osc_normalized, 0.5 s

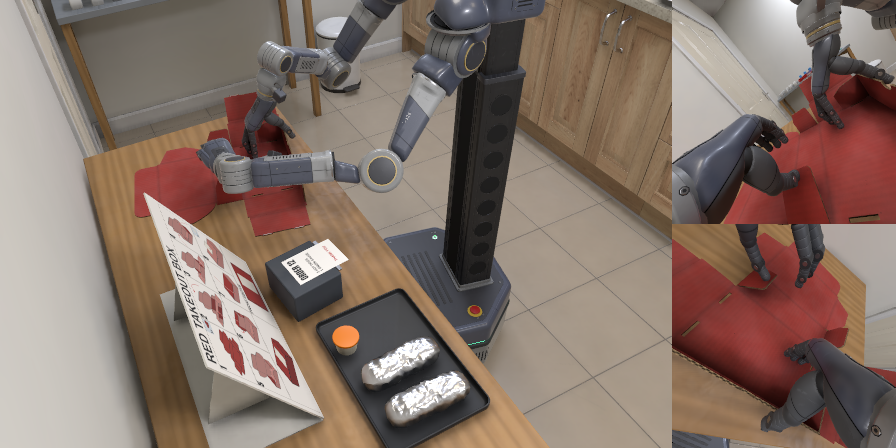R 472 -42 36, -32 -1 -95, 95 2 -32, 96, tips 15 -8 123, 21 105 125, 5 106 125, -12 106 122, -28 105 102. L 608 65 68, 12 -51 -85, -19 83 -52, 46, tips 17 -20 124, 21 -80 126, 4 -80 125, -12 -81 122, -28 -83 109. Base. Camera 558 1267 916, -13 -73 -67, -97 24 -6

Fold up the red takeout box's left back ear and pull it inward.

[0.000, 0.000, 0.000, 0.000, 0.000, 0.000, -1.00, 0.000, 0.000, 0.000, 0.000, 0.000, 0.000, -0.003, 0.007, 0.000, 0.000, 0.000, 0.000, 0.000, 0.000, 0.000, 0.006, -0.073, -0.145, 0.000, 0.000, 0.000, -0.20, -0.007, 0.025, -0.001, 0.000, 0.000, 0.000, 0.000, 0.000, 0.000, 0.000, 0.000, 0.000, 0.000, 0.000, 0.000, 0.000, 0.000, 0.000]
